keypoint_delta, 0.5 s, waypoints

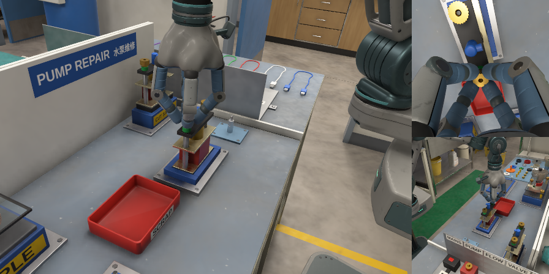R -13 263 485, 0 100 0, 9 0 -100, 14, tips 0 -16 156, 17 0 157, 0 17 157, -16 0 157. Camera 408, 4 54 84, 100 -7 0

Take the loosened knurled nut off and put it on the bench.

R500498500484500472517500527t500514493i477500487m500477487r522500487
